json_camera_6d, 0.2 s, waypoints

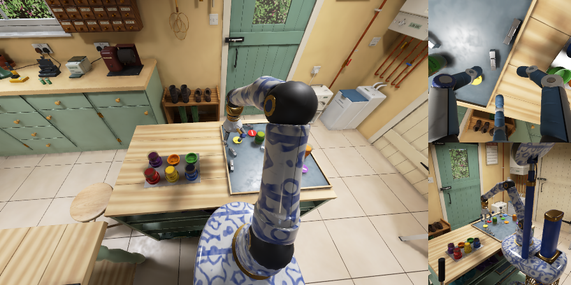R 89 -16 797, 1 65 76, -100 -6 7, 69, tips 0 -43 146, 37 21 146, -37 21 146. Base. Head -4 50. Camera 742, 0 -64 -77
{"arm": {"position": [0.089, -0.016, 0.797], "rotation": [-0.090, 0.761, -0.642, -0.996, -0.062, 0.067], "gripper": 0.069, "thumb": [0.000, -0.043, 0.146], "index": [0.037, 0.021, 0.146], "middle": [-0.037, 0.021, 0.146]}, "base": [0.000, 0.000, 0.000], "head": [-0.077, 0.871]}

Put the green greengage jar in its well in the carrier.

{"arm": {"position": [0.139, -0.035, 0.812], "rotation": [-0.185, 0.756, -0.627, -0.983, -0.135, 0.127], "gripper": 0.070, "thumb": [0.000, -0.043, 0.146], "index": [0.037, 0.021, 0.146], "middle": [-0.037, 0.021, 0.146]}, "base": [0.000, 0.000, 0.000], "head": [-0.076, 0.871]}
